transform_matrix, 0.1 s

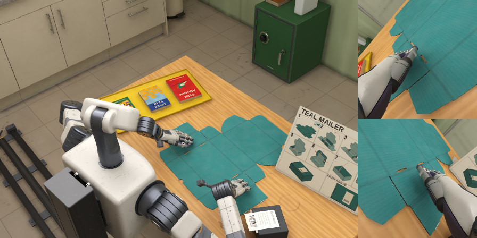R 445 -161 4, 0 0 -100, 96 29 0, 28, tips 57 104 74, 27 141 100, 5 153 102, -17 144 98, -40 121 88. L 488 212 4, 0 0 -100, -94 34 0, 28, tips 56 -104 74, 27 -141 100, 5 -153 102, -18 -145 97, -40 -123 85. Base. Camera -428 -854 1500, 49 54 -68, 70 -71 -6
right matrix: -0.288 0.957 -0.002 0.445 0.957 0.288 -0.002 -0.161 -0.001 -0.002 -1.000 0.004; gripper: 0.028; thumb: 0.057 0.104 0.074; index: 0.027 0.141 0.100; middle: 0.005 0.153 0.102; ring: -0.017 0.144 0.098; little: -0.040 0.121 0.088
left matrix: -0.336 -0.942 -0.004 0.488 -0.942 0.336 0.000 0.212 0.001 0.004 -1.000 0.004; gripper: 0.028; thumb: 0.056 -0.104 0.074; index: 0.027 -0.141 0.100; middle: 0.005 -0.153 0.102; ring: -0.018 -0.145 0.097; little: -0.040 -0.123 0.085
base: 0.000 0.000 0.000

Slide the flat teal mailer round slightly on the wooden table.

right matrix: -0.289 0.957 -0.002 0.444 0.957 0.289 -0.002 -0.160 -0.002 -0.002 -1.000 -0.014; thumb: 0.056 0.104 0.074; index: 0.027 0.144 0.096; ring: -0.017 0.144 0.099; little: -0.040 0.123 0.085
left matrix: -0.335 -0.942 -0.004 0.488 -0.942 0.335 0.001 0.214 0.000 0.004 -1.000 -0.015; gripper: 0.029; index: 0.027 -0.144 0.096; middle: 0.005 -0.154 0.102; ring: -0.017 -0.145 0.097
